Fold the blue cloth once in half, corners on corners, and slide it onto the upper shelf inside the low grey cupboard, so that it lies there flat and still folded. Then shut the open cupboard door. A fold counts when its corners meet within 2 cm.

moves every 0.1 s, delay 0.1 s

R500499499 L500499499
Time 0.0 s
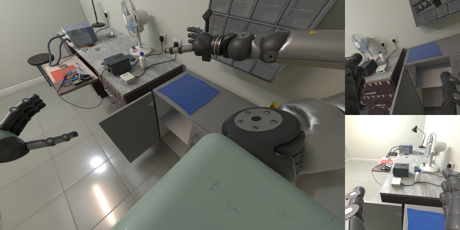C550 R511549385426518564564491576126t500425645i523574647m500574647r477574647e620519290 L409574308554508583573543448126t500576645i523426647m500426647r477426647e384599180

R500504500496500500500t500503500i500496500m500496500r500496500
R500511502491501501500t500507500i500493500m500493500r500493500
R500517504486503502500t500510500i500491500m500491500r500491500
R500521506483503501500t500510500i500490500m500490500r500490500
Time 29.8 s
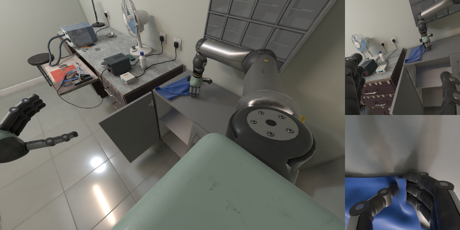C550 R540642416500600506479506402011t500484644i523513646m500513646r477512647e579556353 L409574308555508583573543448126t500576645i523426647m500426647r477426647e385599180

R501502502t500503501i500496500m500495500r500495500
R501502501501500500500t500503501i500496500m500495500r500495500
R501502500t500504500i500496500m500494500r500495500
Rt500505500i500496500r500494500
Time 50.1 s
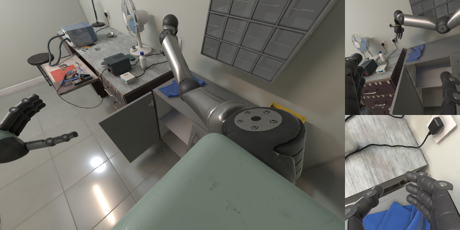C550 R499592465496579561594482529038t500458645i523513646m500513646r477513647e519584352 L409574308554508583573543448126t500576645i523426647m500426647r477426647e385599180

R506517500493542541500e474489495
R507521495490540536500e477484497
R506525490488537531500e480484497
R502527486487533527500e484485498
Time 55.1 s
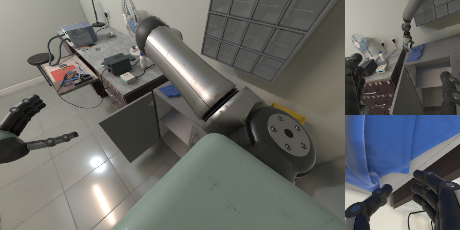C550 R506624444507591542400504509031t500475646i523529649m500524646r477526648e490532343 L409575308555508583573543448126t500576645i523426647m500426647r477426647e385599180

Ri500515500m500509500r500510500
Ri500515499r500510499
Ri500515499r500510499
Ri500515498r500510499
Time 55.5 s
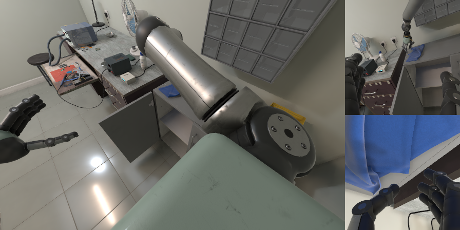C550 R506624444507591542400504509031t500486645i523547650m500535647r477538648e490532343 L409575308555508583573543448126t500576645i523426647m500426647r477426647e385599180

Ri500515497r500508499
Ri500515496
Ri500509497
Ri500506499
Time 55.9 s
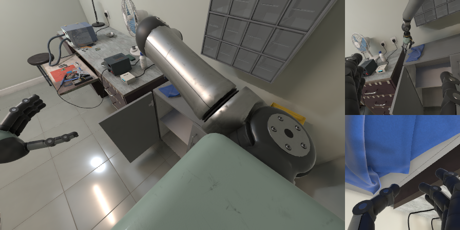C550 R506624444507591542400504509032t500487645i523565647m500536647r477548647e490532343 L409575308555508583573543448126t500576645i523426647m500426647r477426647e385599180

Ri500512496
Ri500514494
Ri500514494
Ri500514493
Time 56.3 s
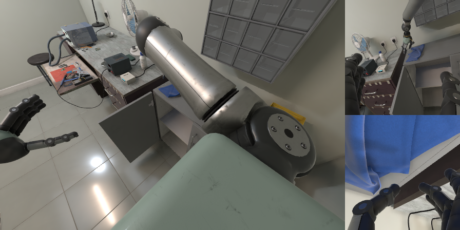C550 R506624444507591542400504509032t500487645i523578643m500536647r477549647e490532343 L409575308555508583573543448126t500576645i523426647m500426647r477426647e385599180

Ri500512493
Ri500510494
Ri500508495
Ri500506496
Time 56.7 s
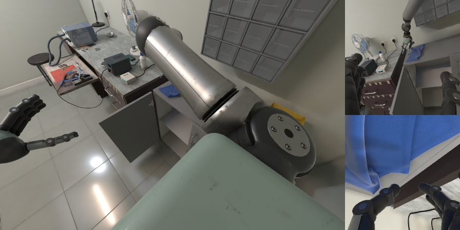C550 R506624444507591542400504509032t500487645i523594635m500536647r477549647e490532343 L409575308555508583573543448126t500576645i523426647m500426647r477426647e385599180

Ri500506496
Ri500506496
hold
hold
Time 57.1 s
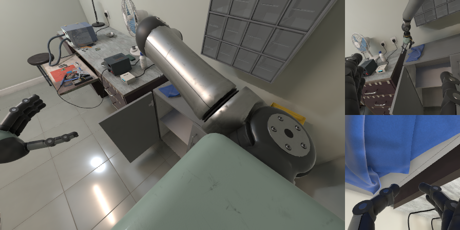C550 R506624444507591542400504509032t500486645i523603629m500536647r477549647e490532343 L409575308555508583573543448126t500576645i523426647m500426647r477426647e385599180

R500503501499500499500i500502498
R501511504498501499500i500503497
R502518507497501498500
R502522508497501498500
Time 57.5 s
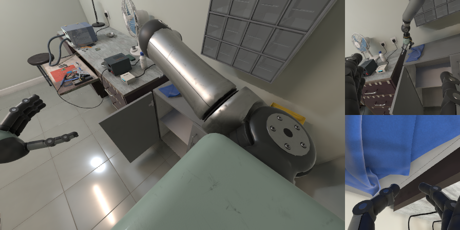C550 R506627445509591540401505510032t500486645i523603629m500536647r477549647e492534344 L409575308555508583573543448126t500576645i523426647m500426647r477426647e385599180

R501522508497500498500
R501520507497500498500
R501517506497500498500
R501514505498501498500
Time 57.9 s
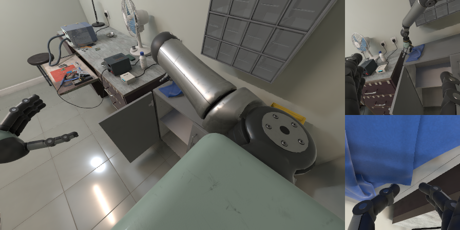C551 R507637449512593535401510509032t500486645i523603629m500536647r477549647e498542350 L409575308554508583573543448126t500576645i523426647m500426647r477426647e385599179

R501509503
hold
R500499498500500500500
R500498498
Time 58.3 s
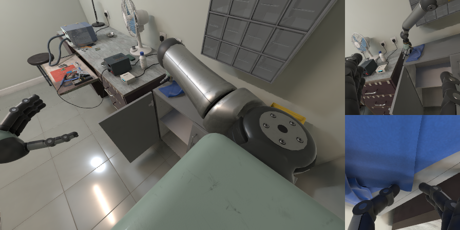C551 R507640450514593533401511510032t500486645i523603628m500536647r477549647e502547352 L409575308554509583573543448126t500576645i523426647m500426647r477426647e385599179

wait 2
R501500499
R501501499
R500502499
R500502498
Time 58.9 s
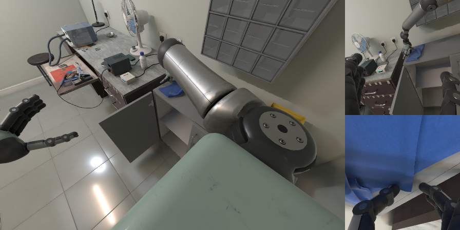C550 R507640450514593533401511510032t500486645i523603628m500536647r477549647e502548353 L409575308555508583573543448126t500576645i523426647m500426647r477426647e385599180

R501502498
R501501499
R501502499
Rm500501500
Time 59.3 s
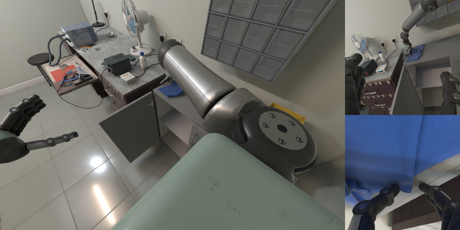C550 R507641450514593533401511510032t500486645i523603628m500536647r477549647e502548353 L409575308555508583573543448126t500576645i523426647m500426647r477426647e385599180

hold
Rm500502501
Rm500503501
hold
Rm500504502
R501502498500500501500
R501503498500500503500m500505502
R501503499500500503500m500505501
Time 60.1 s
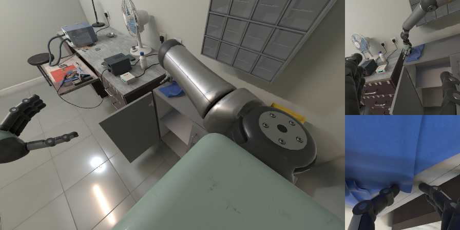C550 R507641451513593534401510510032t500486645i523604628m500536647r477549647e502548353 L409575308555508583573543448126t500576645i523426647m500426647r477426647e385599180

R501502499m500506500
Rm500507499
Rm500506498
Rm500504498
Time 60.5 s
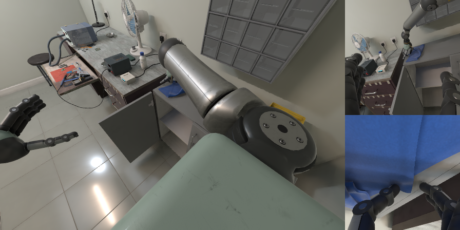C550 R507641451510594534401507510034t500487645i523604628m500538647r477549647e503547353 L409575308554508583573543448126t500576645i523426647m500426647r477426647e385599180

Rm500499499
Rm500496500
Rm500496501
Rm500498501
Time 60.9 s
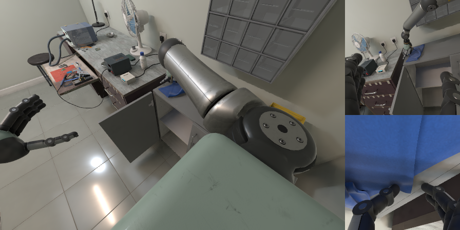C550 R507641450511593534401508510035t500486645i523604628m500539646r477549647e503547353 L409575308554508583573543448126t500576645i523426647m500426647r477426647e385599180

Rm500493502
Rm500487499
Rm500486498
hold
hold
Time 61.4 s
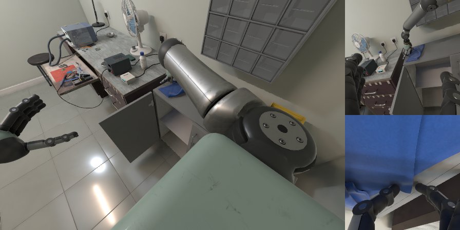C550 R507641450511593534401508510023t500486645i523604628m500527646r477549647e503547353 L409575308554508583573543448126t500576645i523426647m500426647r477426647e385599180

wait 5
R501502498
hold
hold
hold
hold
R501502498
hold
hold
R501502498499500501500
R502502498500500505500
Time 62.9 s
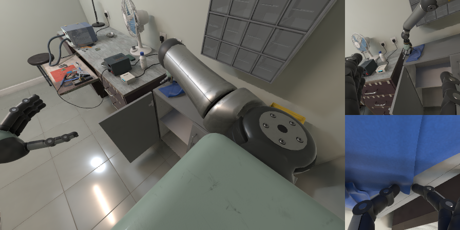C550 R507642450511593534401508510019t500487645i523604628m500523645r477549647e503547353 L409575308555508583573543448126t500576645i523426647m500426647r477426647e385599180

R503502498501500508500
R502501498501500509500
R502502498500500510500
R502502498500499510500
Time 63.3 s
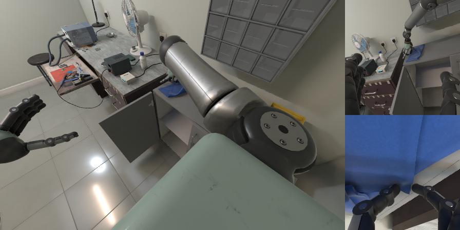C550 R507641451502594535401499510018t500487645i523604628m500523645r477549647e504545354 L409575308555508583573543448126t500576645i523426647m500426647r477426647e385599180

R502502498500499510500
R502502499501500509500
R502502499501500508500
R501503499500500505500
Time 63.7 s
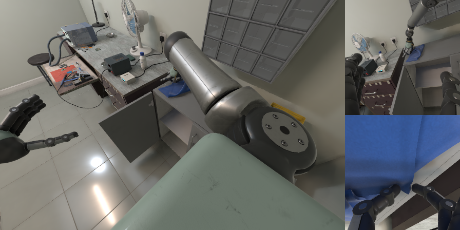C550 R508641450490593536402485510018t500488644i523604628m500523645r477549647e508543355 L409575308555508583573543448126t500576645i523426647m500426647r477426647e385599180

R500503499
hold
hold
Rm500494502
Rm500487496
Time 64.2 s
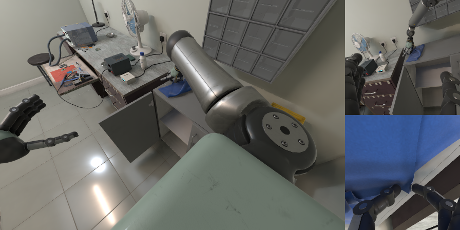C550 R508641451486592536402481510017t500488644i523604628m500523645r477549647e509543356 L409575308555508583573543448126t500576645i523426647m500426647r477426647e385599180

Rm500487496
Rm500487495
Rm500488494
Rm500488494
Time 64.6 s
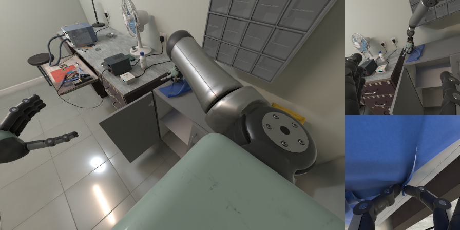C550 R508641451486592536402481510002t500488644i523604628m500508641r477549647e509543356 L409575308555508583573543448126t500576645i523426647m500426647r477426647e385599180

Rm500489495
Rm500490495
Rm500490495
Rm500490495
R501503498m500490495
hold
Rm500490494
Rm500505504
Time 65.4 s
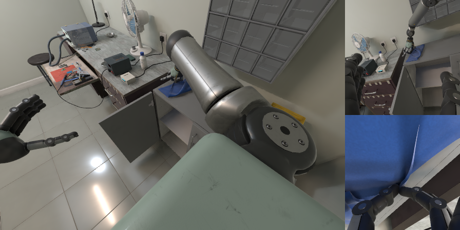C550 R508641451486592537402481510000t500486645i523604628m500502639r477549647e509543356 L409575308555508583573543448126t500576645i523426647m500426647r477426647e385599180

Rm500513506
hold
Rm500512504
Rm500511503
Rm500511502
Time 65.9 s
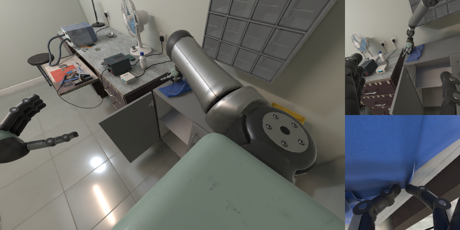C550 R508641450486592536402481510008t500488644i523604628m500514645r477549647e509543356 L409575308555508583573543448126t500576645i523426647m500426647r477426647e385599180

Rm500510501
Rm500510501
Rm500508500
hold
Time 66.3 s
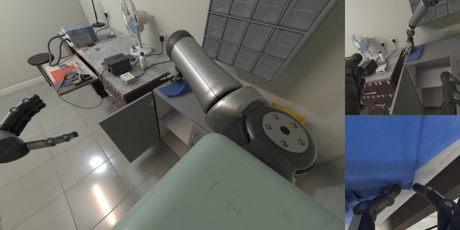C550 R508641450486592536402481510020t500488644i523604628m500526647r477549647e509543356 L409575308555508583573543448126t500576645i523426647m500426647r477426647e385599180

hold
hold
R501498498499500495500
R503494498499501490500
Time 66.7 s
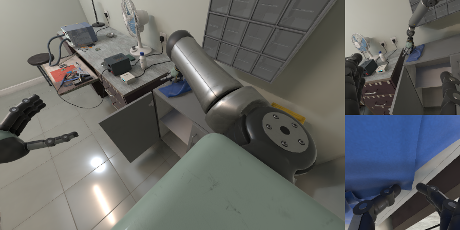C550 R508641450487592536402482510025t500489644i523604628m500531647r477549647e509543356 L409575308555508583573543448126t500576645i523426647m500426647r477426647e385599180

R506494498498501488500
R508496498498501488500
R506498498499501492500
hold
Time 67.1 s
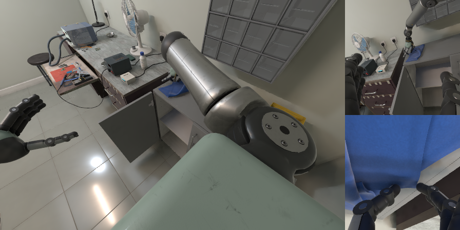C551 R511639450504594534401500512027t500487645i523604628m500531647r477549647e505543353 L409574308555508583573543448126t500576645i523426647m500426647r477426647e385599180

R501498499
hold
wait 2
Rt500513494m500514501
hold
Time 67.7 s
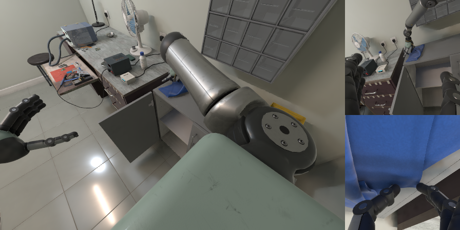C551 R511639450504594534401500512027t500487645i523604628m500532647r477549647e505543353 L409575308555508583573543448126t500576645i523426647m500426647r477426647e385599180

Rm500514500
Rm500513499
Rt500503499m500510499
hold
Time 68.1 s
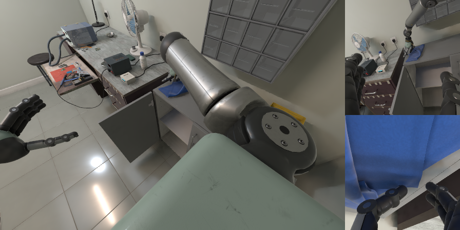C551 R511639450504594534401500512033t500499640i523604628m500550647r477549647e505543353 L409575308555508583573543448126t500576645i523426647m500426647r477426647e385599180

hold
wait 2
R501502499500499502500
R501507499501499504500
R501510499501500504500
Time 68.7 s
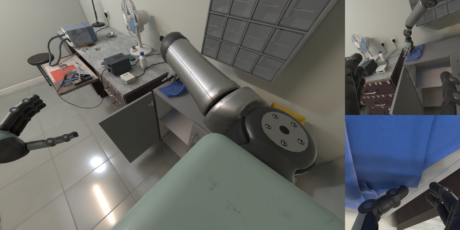C550 R511640450503594534401499511036t500501639i523604628m500554647r477549647e505544354 L409575308555508583573543448126t500576645i523426647m500426647r477426647e385599180

R501509499
R500506499500500501500
R500505498
R500504499
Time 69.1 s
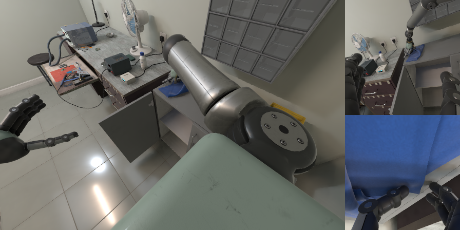C550 R511643450500594535401495511034t500502638i523604628m500554647r477549647e507545355 L409574308554508583573543448126t500576645i523426647m500426647r477426647e385599180

R500503499
hold
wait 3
Rm500486501
hold
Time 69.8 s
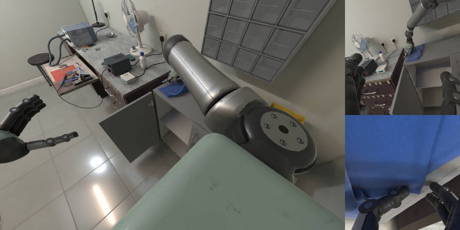C550 R511643450499594535401495511034t500502638i523604628m500554647r477549647e507546355 L409575308554508583573543448126t500576645i523426647m500426647r477426647e385599180

hold
R501503498m500491500
hold
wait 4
R502503498500500500500
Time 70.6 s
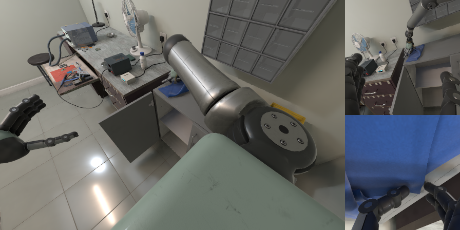C550 R511643450498594535401494511025t500502638i523604628m500544647r477549647e507545355 L409575308555508583573543448126t500576645i523426647m500426647r477426647e385599180

R502503498500500503500
R502503498500500503500
Rm500497500
Rm500497500
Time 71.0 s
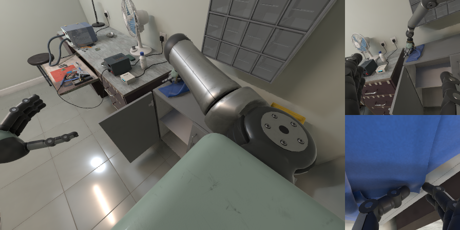C550 R511643450495593535401491511021t500503638i523604628m500541647r477549647e508545355 L409575308555508583573543448126t500576645i523426647m500426647r477426647e385599180

Rm500496500
Rm500496500
hold
hold
Rm500489500
Rm500490501
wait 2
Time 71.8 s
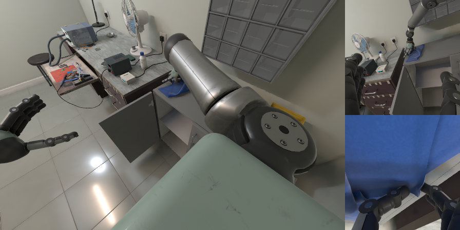C550 R511643450495593535401491511015t500502638i523604628m500535647r477549647e508545355 L409575308555508583573543448126t500576645i523426647m500426647r477426647e385599180

hold
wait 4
R502504498499500501500
R502504498500500504500
R503503498500500506500
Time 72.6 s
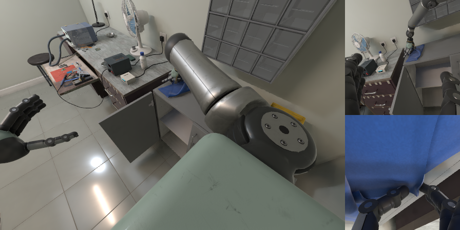C550 R511643450493593535401489511014t500502638i523604628m500533648r477549647e508545355 L409575308555508583573543448126t500576645i523426647m500426647r477426647e385599180

R502502498500500506500
R501502499500500505500m500497499
hold
R500502498
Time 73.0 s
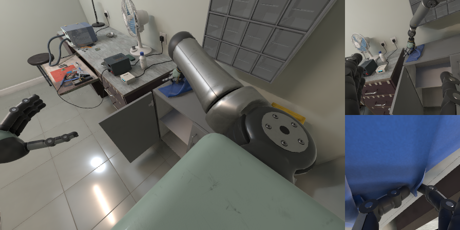C550 R511643450486592536402481511008t500503638i523604628m500529648r477549647e511544356 L409574308555508583573543448126t500576645i523426647m500426647r477426647e385599180

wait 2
Rm500491499
Rm500494502
Rm500494502
Rm500493501
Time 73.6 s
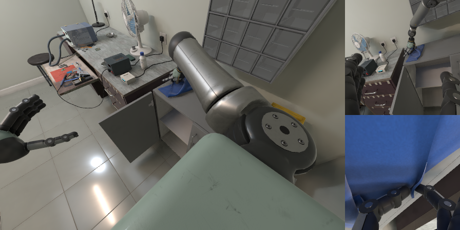C550 R511643450486592536403480511005t500503638i523604628m500526649r477549647e511544356 L409575308554508583573543448126t500576645i523426647m500426647r477426647e385599180

Rm500492500
Rm500491499
hold
Rm500492499
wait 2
R502503499500501501500
R503503499500501505500
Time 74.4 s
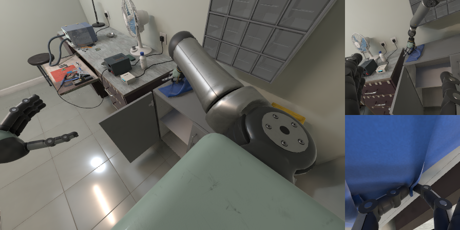C550 R510643450485592536403480510003t500502639i523604628m500522650r477549647e511544357 L409575308554508583574543448126t500576645i523426647m500426647r477426647e385599180

R503502499500500508500
R503501499500500509500m500493499
R502501499501500507500
hold
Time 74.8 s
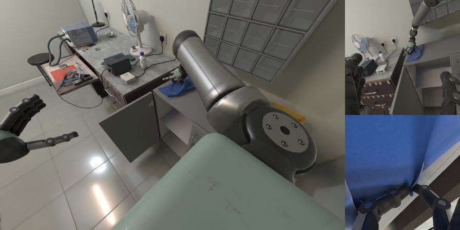C550 R511643450476590537405470511001t500502638i523604628m500520650r477549647e515543358 L409574308555508583573543448126t500576645i523426647m500426647r477426647e385599180

R500500498500500501500
hold
hold
hold
Rt500511492m500486496
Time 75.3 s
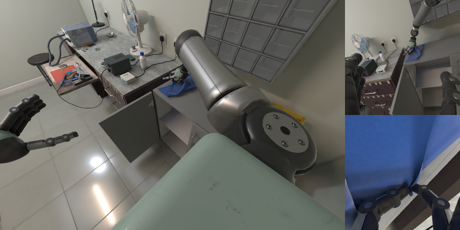C550 R511643450473589538406467511000t500502639i523604628m500520650r477549647e517543358 L409575308554508583573543448126t500576645i523426647m500426647r477426647e385599180

hold
Rt500510492
hold
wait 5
R498489497501498497500
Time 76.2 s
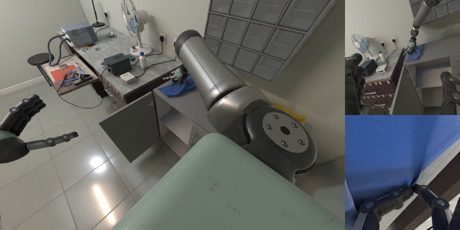C550 R511643450473589537406467511000t500507634i523604628m500519650r477549647e517543358 L409575308554508583573543448126t500576645i523426647m500426647r477426647e385599180

R495478494501496493500
R491472488501492491500
R489473482501488490500
R488475478501485490500t500505496
